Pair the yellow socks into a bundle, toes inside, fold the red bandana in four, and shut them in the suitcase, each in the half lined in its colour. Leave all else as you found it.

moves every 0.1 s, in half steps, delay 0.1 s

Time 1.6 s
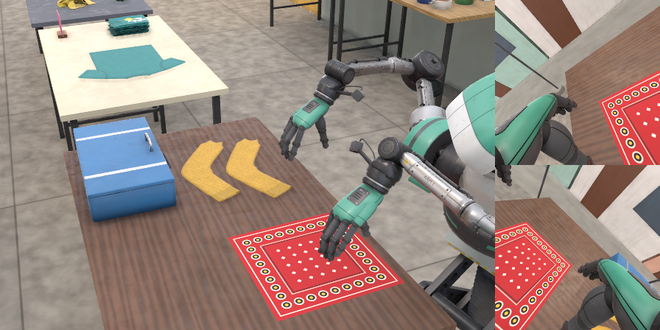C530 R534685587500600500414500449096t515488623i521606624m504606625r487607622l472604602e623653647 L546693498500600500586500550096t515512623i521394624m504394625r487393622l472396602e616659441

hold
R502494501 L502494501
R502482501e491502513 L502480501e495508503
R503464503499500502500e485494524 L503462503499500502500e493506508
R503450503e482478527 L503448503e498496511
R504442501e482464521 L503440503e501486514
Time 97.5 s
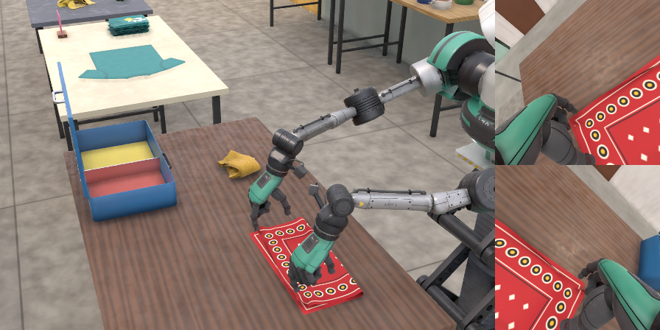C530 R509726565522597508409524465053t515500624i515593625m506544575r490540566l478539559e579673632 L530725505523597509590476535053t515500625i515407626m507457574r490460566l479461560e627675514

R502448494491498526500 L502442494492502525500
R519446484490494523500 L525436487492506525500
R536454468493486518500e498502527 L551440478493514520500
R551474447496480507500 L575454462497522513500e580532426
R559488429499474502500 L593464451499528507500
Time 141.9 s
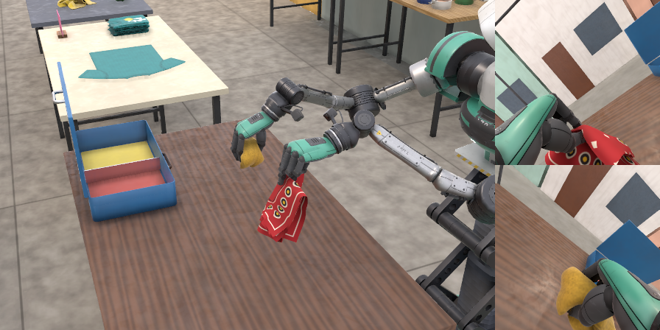C530 R493697596486599495407485466015t514527625i521558626m504556625r487551622l473552610e582683658 L514675532453587483582550529000t515464625i517450625m507455563r490457556l478458551e628676511

B503493500
B503493500
B504492500
B505491500
B505490500
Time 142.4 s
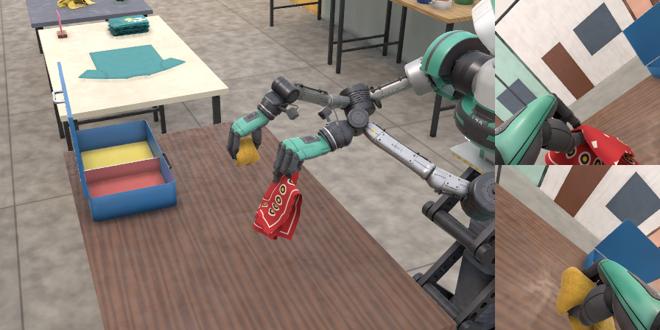C530 R490697598486599495407485466015t514527625i521558626m504556625r487551622l473552610e579683661 L511674535453587483582550529000t515464625i517450625m507455563r490457556l478458551e624676514

B505490500
B505490500
B505490500
B505490500
B505490500
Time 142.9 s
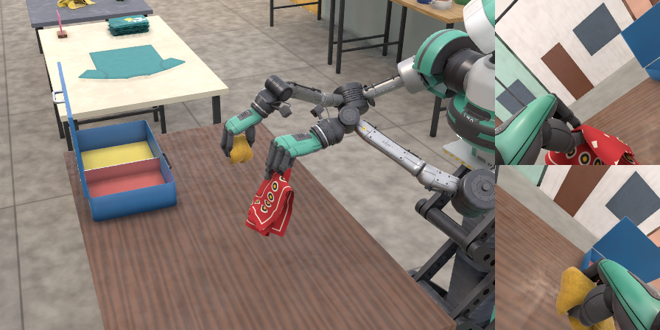C530 R486697602486599495407485466015t514527625i521558626m504556625r487551622l473552610e575683665 L506675538453587483582550529000t515464625i517450625m507455563r490457556l478458551e620676518

B505490499
B505491499
B505492500
B504493500
B503493500
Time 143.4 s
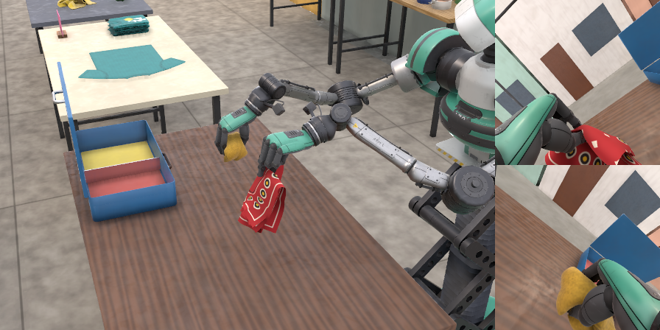C530 R482697605486599495407485466015t514527625i521558626m504556625r487551622l473552610e571683668 L502675542453587483582550529000t515464625i517450625m507455563r490457556l478458551e616676521

B502495500
B502496500
B502497500
hold
B501498500
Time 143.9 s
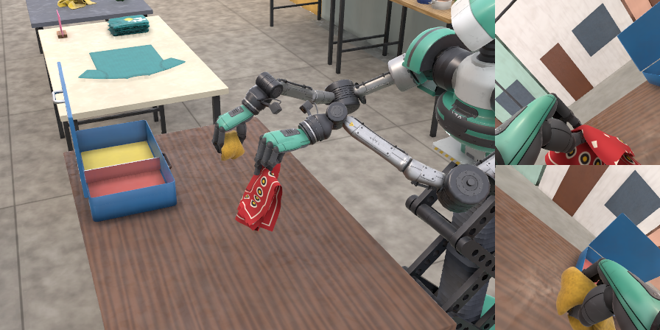C530 R480697607486599495407485466015t514527625i521558626m504556625r487551622l473552610e569683669 L501675543453587483582550529000t515464625i517450625m507455563r490457556l478458551e615676522

B502495500
B506487500
B511479500
B516470500
B519463499
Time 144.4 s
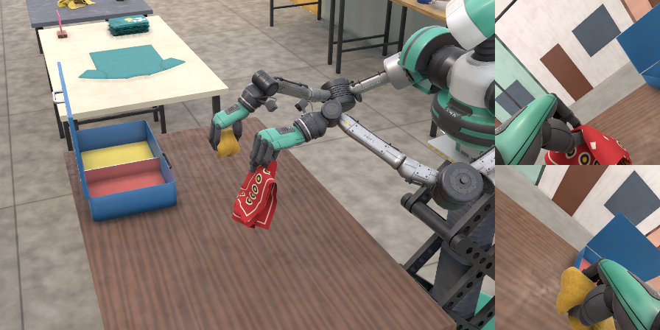C530 R476697611486599495407485466015t514527625i521558626m504556625r487551622l473552610e566683672 L497674547453587483582550529000t515464625i517450625m507455563r490457556l478458551e611676525

B522456499
B525450499
B528445500
B531441500
B532437499
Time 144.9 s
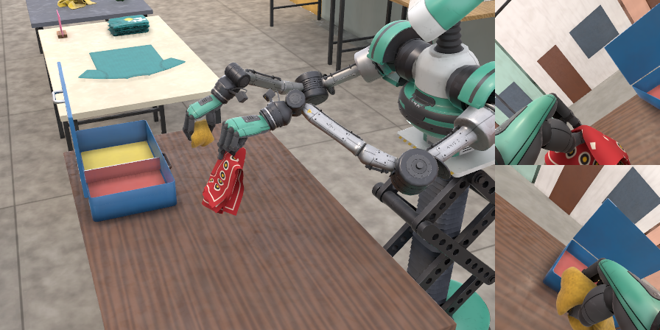C530 R455697629486599495407485467015t514527625i521558626m504556625r487551622l473552610e547683689 L476674565453587483582550529000t515464625i517450625m507455563r490457556l478458551e592676542

B534434499
B534432499
B535431500
B535431499
B535433499
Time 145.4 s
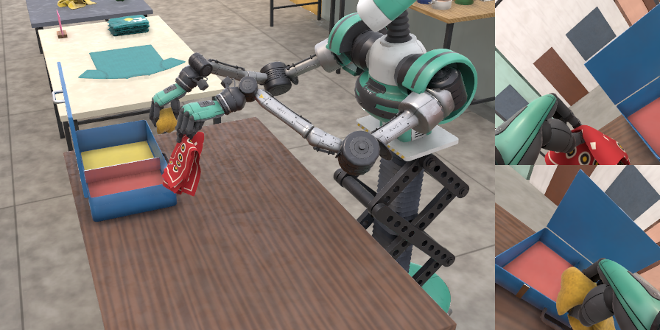C530 R424697657486599495407485467015t514527625i521558626m504556625r487551622l473552610e513683719 L444675593453587483582550529000t515464625i517450625m507455563r490457556l478458551e558676571

B533436499
B531439500
B529443500
B526448499
B523454499
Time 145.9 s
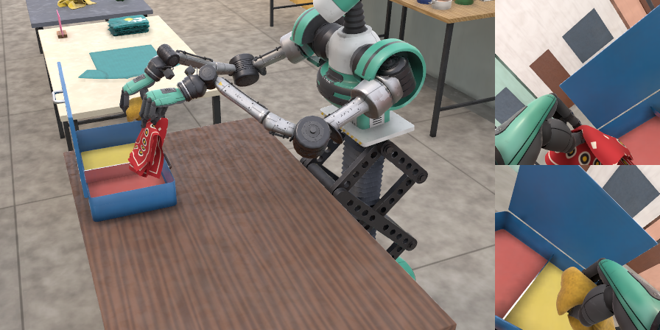C530 R400697677486599495407485467015t514527625i521558626m504556625r487551622l473552610e492683737 L421675613453587483582550529000t515464625i517450625m507455563r490457556l478458551e537676590

B520460499
B517468500
B513475500
B509483500
hold
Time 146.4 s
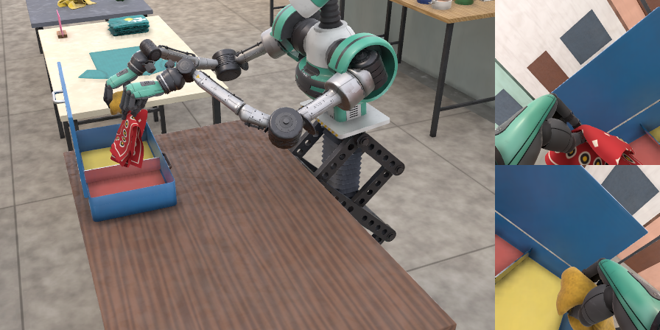C530 R385698691486599495407485467015t514527625i521558626m504556625r487551622l473552610e475683752 L405675627453587483582550528000t515464625i517450625m507455563r490457556l478458551e519676605

hold
hold
hold
hold
hold
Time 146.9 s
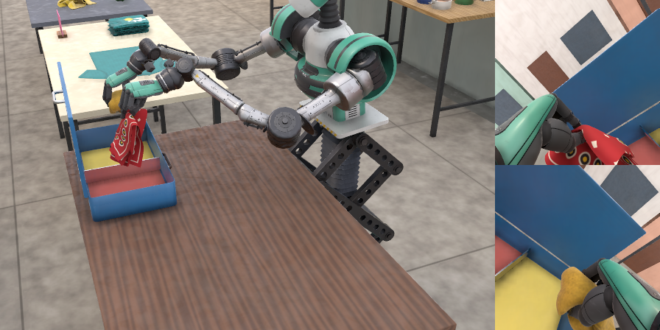C530 R385697690486599495407485467015t514527625i521558626m504556625r487551622l473552610e475683752 L406674626453587484582550529000t515464625i517450625m507455563r490457556l478458551e519676605

hold
hold
hold
hold
hold
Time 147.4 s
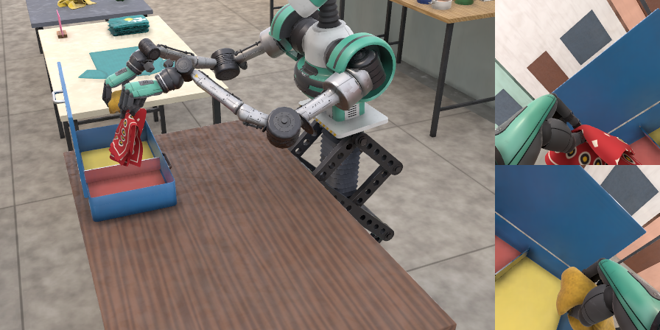C530 R385697691486599495407485467015t514527625i521558626m504556625r487551622l473552610e475683752 L405675627453587484582550529000t515464625i517450625m507455563r490457556l478458551e519676605

hold
hold
hold
hold
hold
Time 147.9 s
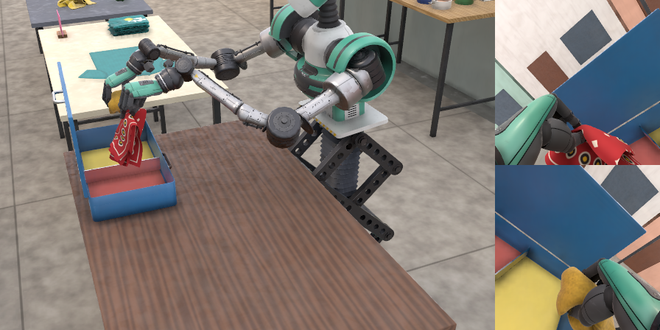C530 R385697691486599495407485467015t514527625i521558626m504556625r487551622l473552610e475683752 L405675627453587484582550528000t515464625i517450625m507455563r490457556l478458551e519676605

hold
hold
hold
hold
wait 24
L493506496
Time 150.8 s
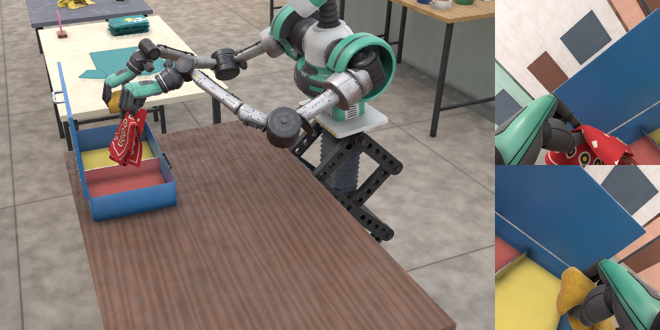C530 R385697691486599495407485467015t514527625i521558626m504556625r487551622l473552610e475683752 L405675627453587484582550528000t515464625i517450625m507455563r490457556l478458551e519676605

L482516490499500502500
L465534483498500506500
L452546477498500509500
L443558474498500509500
L440560475498498506500
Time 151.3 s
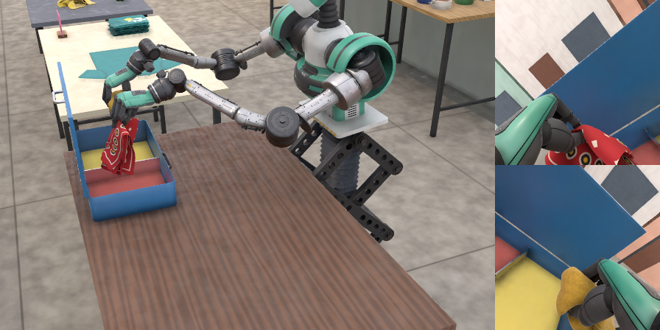C530 R385697691486599495407485467015t514527625i521558626m504556625r487551622l473552610e475683752 L398682623450585483580553528000t515464625i517450625m507455563r490457556l478458551e518677607

L446566480499498504500
L458566485499500504500
L487564497
L516556506500500500500
L542540515503500497500e529538475
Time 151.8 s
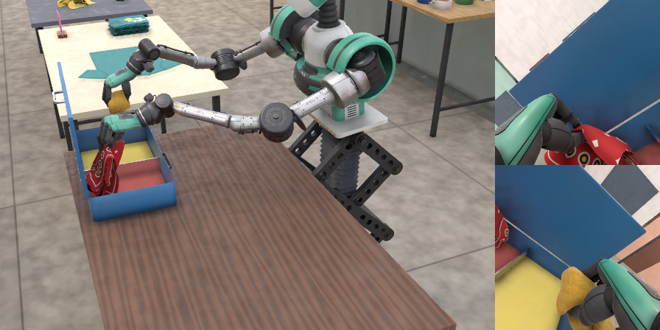C530 R385697691486599495407485467015t514527625i521558626m504556625r487551622l473552610e475683752 L389699620448583481579555528000t515464625i517450625m507455563r490457556l478458551e516679614

L557528517502500494500e534538466
L558522519502500494500e535534469
R500502497 L554524520502500491500
R499510483 L550526519504500490500
R496524468 L547528517505500488500
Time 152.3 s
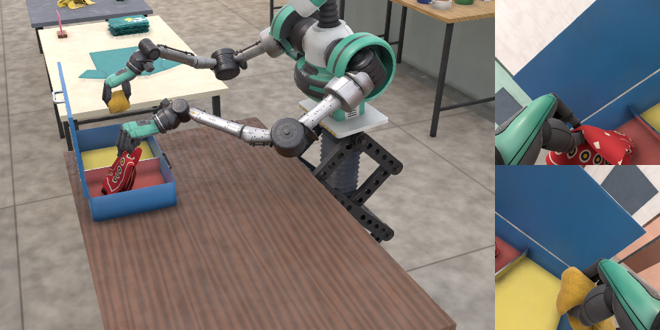C530 R385698690486599495407485467015t514527625i521558626m504556625r487551622l473552610e475683752 L403706625453587483582550529000t515464625i517450625m507455563r490457556l478458551e524687608

R494544449 L539534513505500485500
R493564441 L533540510504500483500
R494580452 L526546509507500480500
R496588470500500503500 L520550507508500478500
R498588487 L513552506508500475500
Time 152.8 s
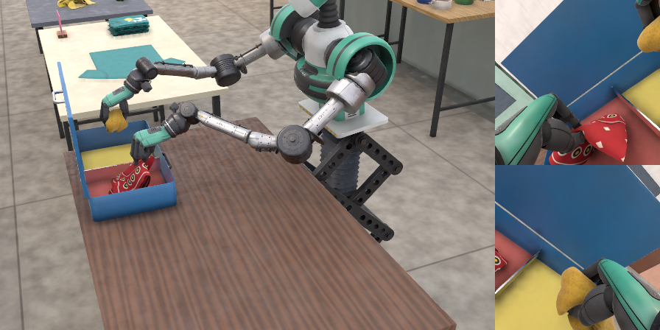C530 R384712679486599495407486467015t514527625i521558626m504556625r487551622l473552610e475685744 L411715627464593487587538531000t515464625i517450625m507455563r490457556l478458551e527690607

R498582496 L509554505508500475500
R499570502 L504552501508500478500
R502560501 L501550498506500481500e486492509
R501542498 L500538500505500485500e488490508
R500528500 L500524500504500490500
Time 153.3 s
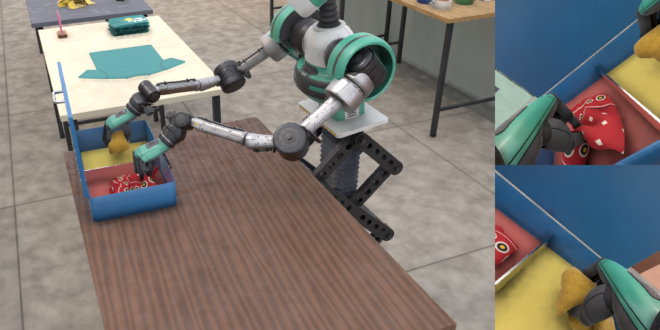C530 R384731678485599495407485467015t514527625i521558626m504556625r487551622l473552610e479691742 L413729628483598493593518533000t515464625i517450625m507455563r490457556l478458551e524689610

R500512500 L500510500
hold
hold
hold
hold
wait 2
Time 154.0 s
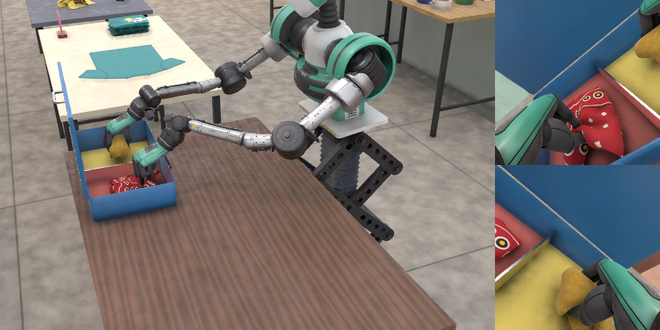C530 R384733678485599495407484467015t514527625i521558626m504556625r487551622l473552610e479692742 L413730628485599495593516533000t515464625i517450625m507455563r490457556l478458551e524689611

R500498500
hold
R500498500
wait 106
L502500501501500496500
Rt501499500i500505501m500506501r499507502l498507501 L503500503504500493500
Rt501485501i500521502m500522502r499521503l496524502 L505500504505500488500
Rt501474500i500529501m500534501r499539501l499539498 L506500502506500484500
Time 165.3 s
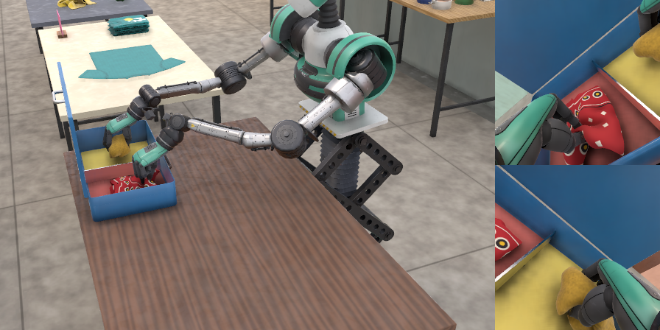C530 R384733678485599495407484467020t514525625i521561626m504559626r487555623l471556610e479692742 L414731628488599496594512533000t515464625i517450625m507455563r490457556l478458551e523689611

Rt500474499i500531498m500527499r500532499 L507500504507502480500
Rm500515499r502519498 L509502505507502477500
Rt500493499m500510498r501511498l502508497 L508502507508500475500
Rr501507498l501505498 L508504507508500475500
Rl501504498 L509504505508500478500
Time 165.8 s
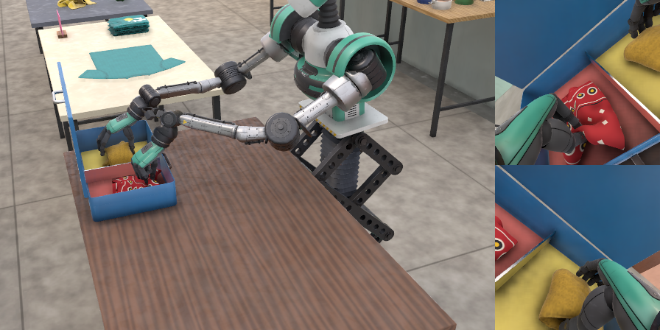C530 R384733678485599495407484467083t515497624i521596625m504594625r487595622l472595607e479692742 L416731630509600503594491533000t515464625i517450625m507455563r490457556l478458551e518683616

L509508505508500478500
R500494500 L509508505507500477500
R500486500l500499501 L508510507507500477500e473456525
R500470500 L509508505506500481500e477458520
R502454501l500499500 L507504501505500485500e483466517
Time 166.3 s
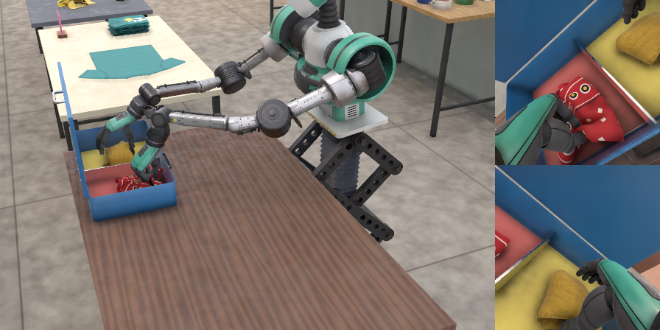C530 R384731678485599495407484467084t515497624i521596625m504596625r488597621l472597606e479691742 L419733631526596509591473532000t515464625i517450625m507455563r490457556l478458551e513676621

R500432500l500501500
R502420501 L503502500501500496500
R506406500
R514402502500500497500
R530402508501500496500e486474517
